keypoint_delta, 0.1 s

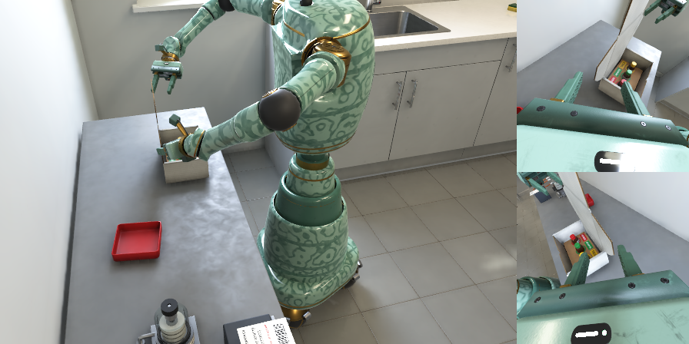R -366 739 1562, -15 47 -87, -99 0 17, 52. L -263 737 1158, -55 47 69, 78 0 62, 70. Base. Camera 1705, 0 58 81, 100 0 0

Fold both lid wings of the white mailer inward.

R496512485519499497483499503 L490510518501499500501499500
